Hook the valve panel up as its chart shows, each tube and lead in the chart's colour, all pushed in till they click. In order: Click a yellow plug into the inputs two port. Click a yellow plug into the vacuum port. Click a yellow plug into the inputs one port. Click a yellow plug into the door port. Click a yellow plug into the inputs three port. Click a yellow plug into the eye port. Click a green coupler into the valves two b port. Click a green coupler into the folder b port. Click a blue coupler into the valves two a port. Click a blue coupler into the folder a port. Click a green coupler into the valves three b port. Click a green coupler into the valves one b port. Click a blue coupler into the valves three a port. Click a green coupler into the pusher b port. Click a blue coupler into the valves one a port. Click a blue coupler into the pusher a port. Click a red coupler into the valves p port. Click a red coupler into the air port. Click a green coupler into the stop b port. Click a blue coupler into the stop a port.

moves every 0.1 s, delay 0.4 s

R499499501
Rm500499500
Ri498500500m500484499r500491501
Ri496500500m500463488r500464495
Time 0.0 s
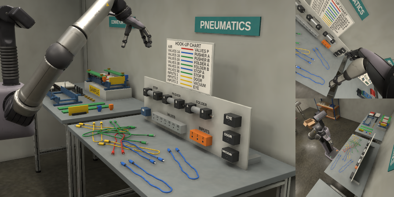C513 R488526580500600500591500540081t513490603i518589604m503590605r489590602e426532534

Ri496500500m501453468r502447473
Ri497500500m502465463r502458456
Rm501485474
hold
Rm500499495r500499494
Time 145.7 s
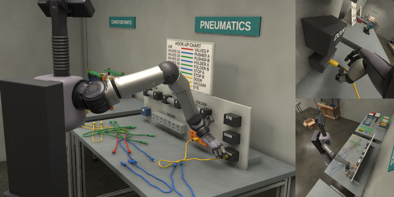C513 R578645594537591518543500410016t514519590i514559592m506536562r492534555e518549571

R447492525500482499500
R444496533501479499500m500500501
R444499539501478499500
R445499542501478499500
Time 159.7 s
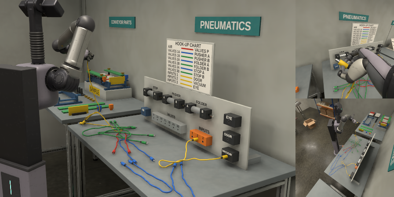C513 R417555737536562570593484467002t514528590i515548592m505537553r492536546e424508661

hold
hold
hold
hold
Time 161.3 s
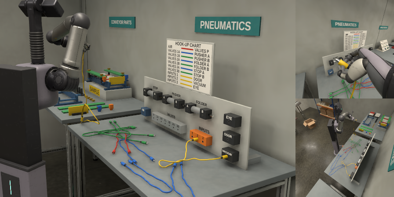C513 R415546731543561567590481460002t514528590i515548592m505537553r492536546e422507657

B471453500
B468447499
R500499498 B466444499
B465442500
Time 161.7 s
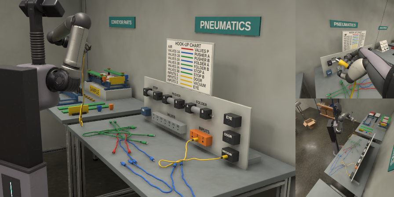C513 R421546720543561567590481460002t515528590i515548592m505537553r492536546e428507646

B465441500
B466443500
B468448499
B472455499
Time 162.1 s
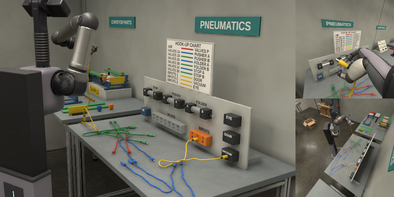C513 R432546699543561567590481460002t515528590i515548592m505537553r492536546e440507622

B477462500
B482471500
B488481500
B495491500
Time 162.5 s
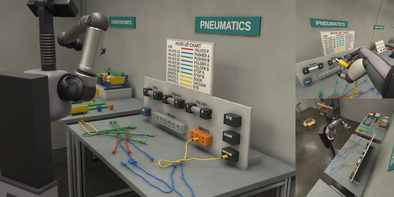C513 R447545672543561567590481460002t515528590i515548592m505537553r492536546e452507599

hold
hold
hold
hold
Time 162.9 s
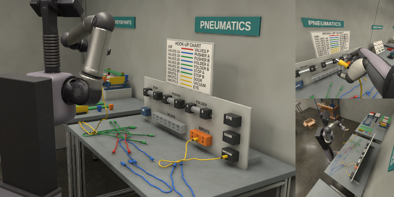C513 R451545663543561567590481460002t515528590i515548592m505537553r492536546e457507590

hold
hold
hold
hold
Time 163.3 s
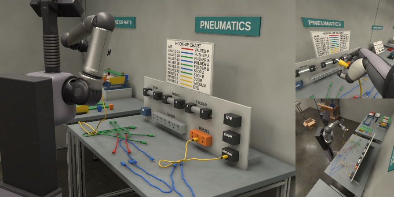C513 R451546665543561567590481460002t515528590i515548592m505537553r492536546e457507590

hold
R504504496500502500500
R510509490499503499500
R520517481499506499500
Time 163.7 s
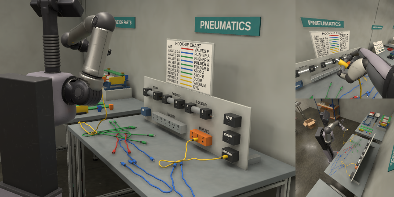C513 R451546664543561567590481460002t515528590i515548592m505537553r492536546e457507590

R528524474498509498500
R535529468497512498500
R538532465495513498500t503524485i506477481
R539533464494513499500
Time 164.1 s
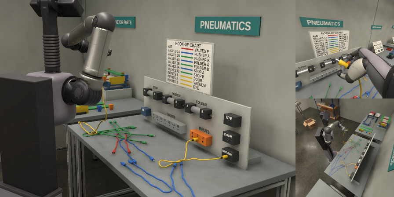C513 R453547662545561566589480458002t515528590i515548592m505537553r492536546e459507589

R539533464493514499500
R539534467493514500500
R539536471492513501500
R538540480492512502500
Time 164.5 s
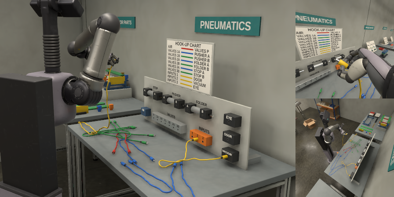C513 R465557651554562557582477448002t514528590i515548592m505537553r492536546e464508585

R537543488493511502500
R536547496494510502500
R536548501494509502500
R536549504494508502500e522522534
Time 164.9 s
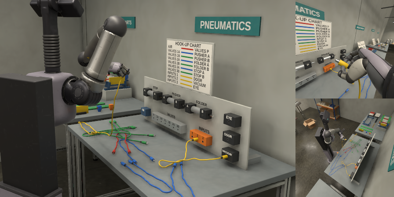C513 R479570640562566543573472438002t513528590i515548592m505537553r492536546e471511584

R536550504494508502500e515520535
R535550504494508503500e509519536
R535550504494509503500e508521535
R535549504495509503500
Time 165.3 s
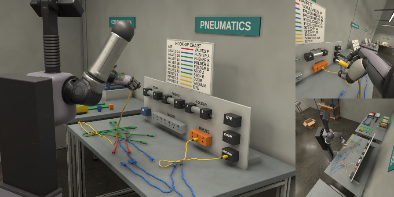C513 R492586638564571530566469432002t513528590i515548592m505537553r492536546e478517594

R536549504495509504500
R536549504494508504500
R536549504494508504500
R535549504494508504500
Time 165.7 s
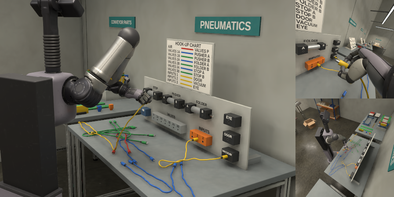C513 R505603638564575518560466427002t513528590i515548592m505537553r492536546e482525606

R535549504495509504500
R536549504495509505500
R536548504495509505500
R536544507495509505500
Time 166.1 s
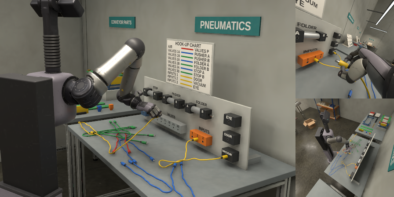C513 R518621639562578506554463424002t513528590i515548592m505537553r492536546e488537615

R536537510495509505500
R534526513496507504500
R530516514497505503500
R522507513498503502500
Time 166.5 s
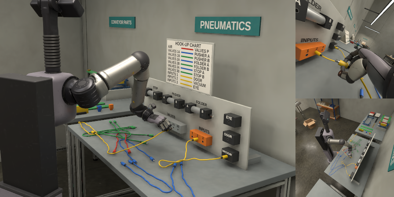C513 R530638640557582494547461421002t513528590i515548592m505537553r492536546e492553621

R514502509
R507499505
R502499502
Rt505520488i505480485
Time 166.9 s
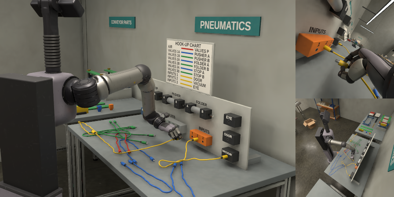C513 R542647644552584485542459419002t513528590i515548592m505537553r492536546e493565625

Rt504516491i504483489m500501499r500501499
Rt503512494i503487492
hold
hold
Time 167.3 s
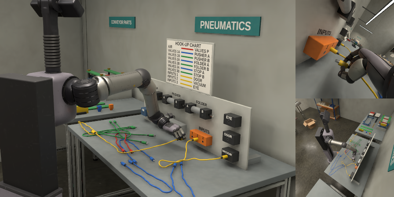C513 R545648646552584484542459419002t513528590i515548592m505537553r492536546e493567625

R498498499m500500501r500499501
hold
hold
hold
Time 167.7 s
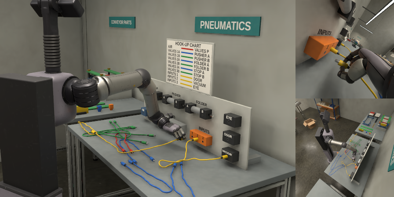C513 R545648646552584484542459419004t514527590i515548592m505538552r492537546e493567625

hold
hold
hold
hold
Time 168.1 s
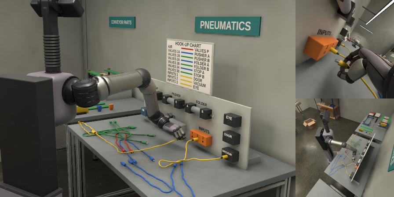C513 R545648646552584484542459419004t514527590i515548592m505538552r492536547e493567625

hold
R500498501
R502498501
R504498502
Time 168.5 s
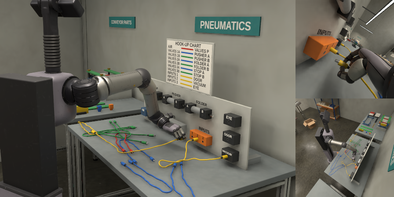C513 R545648646552584484542459419004t514527590i515548592m505538553r492536547e493567625

R505498502
R505498503
R505498503
R505498503
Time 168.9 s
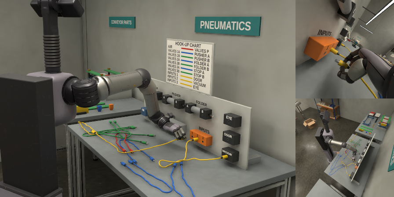C513 R546648646552584484542459419004t514527590i515548592m505538553r492536547e493567625

R505499502
R505499502501500499500
R505499502
R505498503
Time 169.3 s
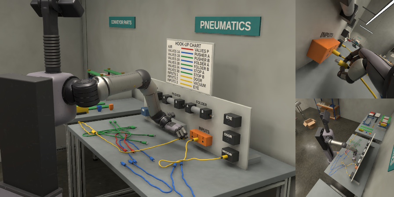C513 R548647647552584484542459419004t514527590i515548592m505538553r492536547e493568625

R505498503
R504498503
R504499503
R504499503
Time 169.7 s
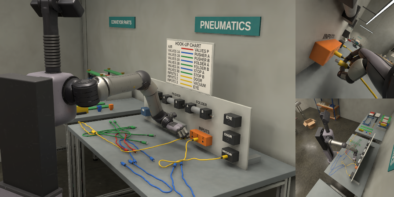C513 R550647648552584485541459419004t514527590i515548592m505538553r492536547e493569626

R505499503
R505498503
R504498503
R503499503500500500500
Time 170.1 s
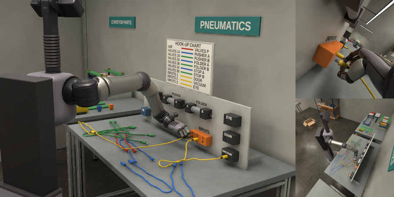C513 R552647649552584485541459419004t514527590i515548592m505538553r492536547e492571626

R504499503t503516492i503485491
R504499503t504518491i504483489
R499499501t505521488i505481486
hold
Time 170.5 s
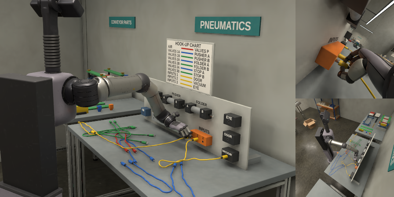C513 R553647650552584484541459418004t513527590i515548592m505538553r492536547e492573626

hold
hold
hold
hold
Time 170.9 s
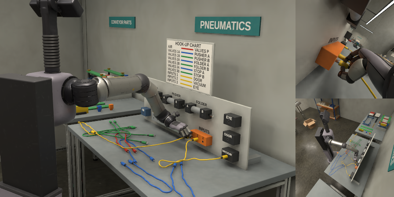C513 R553647650552584485541459418003t513527590i515548592m505538553r492536547e492572626

Rt505523486i505479484
Rt505524484i506477481
hold
Ri506477482
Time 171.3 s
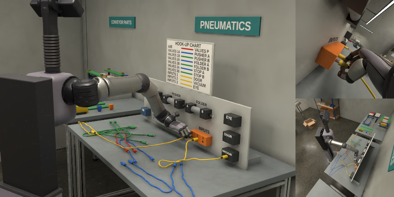C513 R553647650552584484541459418003t513528590i515548592m505538553r492536547e492572626

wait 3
R496499498
R491499495
R486499492
R483499490499500500500t504521488i505480485
Rt503516491i504483489m500500499r499501499
R495499497t503512494i503487492
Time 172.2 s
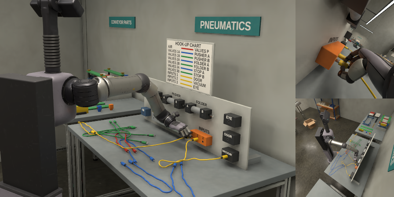C513 R553647650552584485541459418003t514528590i515548592m505538553r492536547e492571626

R502499501
R504499503
R503498503
R501498502
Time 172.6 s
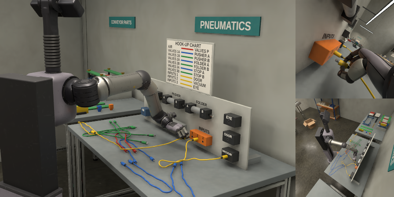C513 R548647647552584484541459419003t514527590i515548592m505538552r491537546e493568625

hold
Rt501513494m500500501r500499501
hold
hold
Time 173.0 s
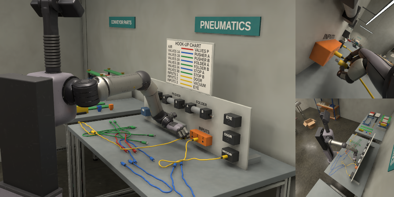C513 R550647648552584484541459419004t515527590i515548592m505538552r491537546e493570626

hold
hold
hold
hold
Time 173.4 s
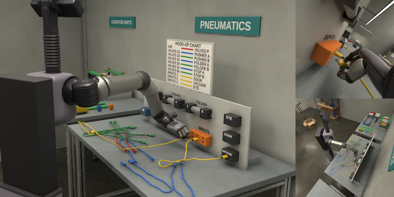C513 R550647648552584484541459419004t514527590i515548592m505538552r491536547e493570626

hold
R500500500
R501501501
R503501502
R503500502
R503499502
R503499502
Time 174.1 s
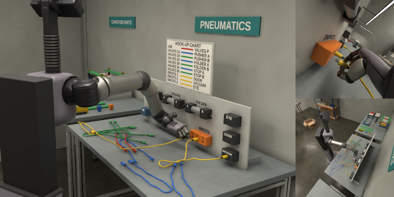C513 R550647648552584484541459419004t514527590i515548592m505538552r491536547e492570626

R503499503
R504499503
R504499503
R503498502
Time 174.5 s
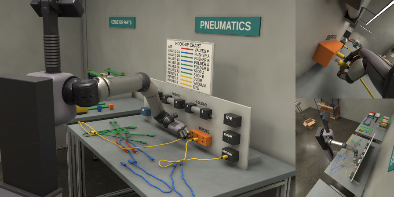C513 R552648649552584484541459419004t514527590i515548592m505538552r491536547e492572626

R503498502t502514494
R504498503t502516492i503485490
Rt503519490i504483488
R499500500t504521488i504481486
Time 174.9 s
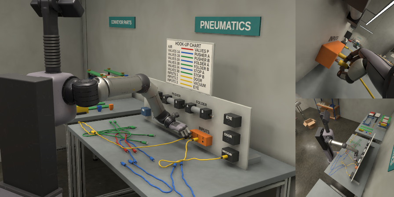C513 R553648650552584484541459419004t514527590i515548592m505538552r491536547e492573627

R499500500
hold
hold
hold
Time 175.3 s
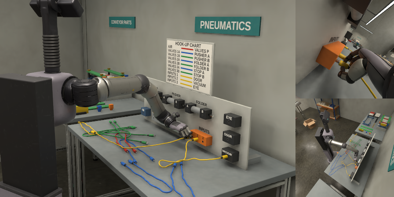C513 R554648650552584484541459419004t512527590i515548592m505538553r491536547e492574627

hold
hold
hold
hold
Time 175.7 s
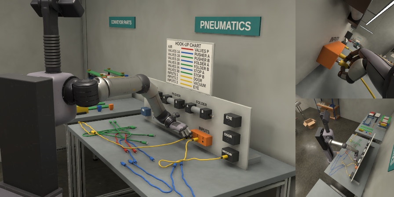C513 R554648650552584484541459419003t513528590i516548592m505538553r491536547e492573627

hold
R500498500
R501498501
R502498501
R502499502t505521488i504480486
Rt507523486i505478483
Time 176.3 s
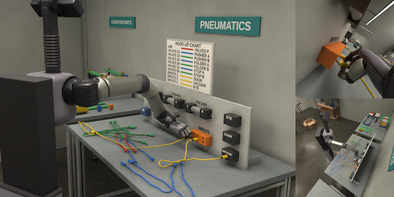C513 R554648650552584484541459419003t513528590i516548592m505538553r491536547e492573627

Rt507524485i505477482
hold
hold
R502500504
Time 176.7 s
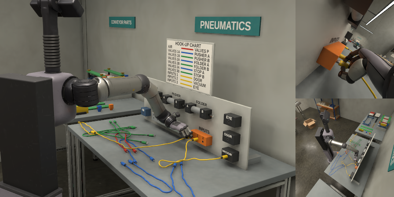C513 R554647650552584484541459419003t512528590i516548592m505538553r491536547e492574627

R504501507
R506501509
R506501509
R507501509
R507502510
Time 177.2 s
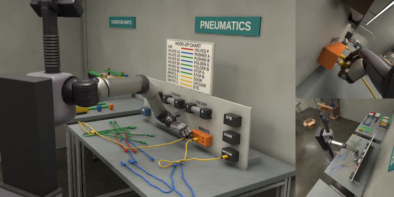C513 R554648651552584484541459419003t513528590i516548592m505538553r491536547e491575627

R506502510
R504502509
hold
hold
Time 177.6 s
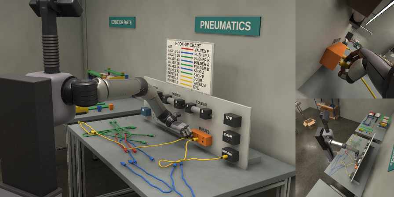C513 R556648652552584484541459419003t513528590i515548592m505538553r491536547e490578628

hold
R504502507t504518490i504480487
R503501506t501506497i501492496
R502501504t500499500i500499500
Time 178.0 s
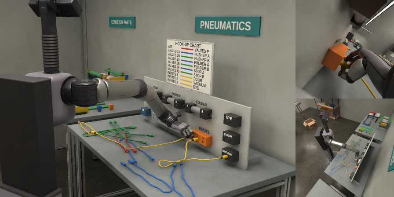C513 R556648653552584483540459418002t512529589i515549592m505538553r491536547e490580628

R500500502t501497500i500501500
R497499499t501496500i500501499
R494498497t500495501i500501499
R490495495t500492501i499508498m500499504r500499504
R488493494t501494501i499508498m500500505r501498505
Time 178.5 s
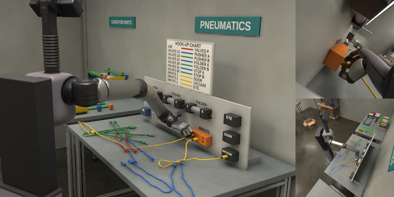C513 R557648654552584484541459419006t512528589i514553593m505538553r491536547e490579628

R484491493t502496501i500505499m500500505r501498506
R480488493500500500500m500500505r500499505
R474483494500499500500i500499500m500499504r500500503
R468478495500497501500t501503500i500496501m500499504r500500502
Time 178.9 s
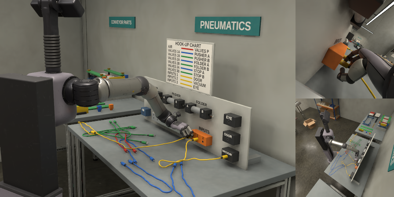C513 R554647652552584484542459419015t512521590i514559591m505538556r491535550e491575628

R462478498501493501500t501502499i500499500
R458481502501489501500t501507498i501494498m500499500r500500499
R455488508502484502500t500502500i500498500m500500501r500500501
R454493513501480502500t500504499i501494498m500500499r500500499
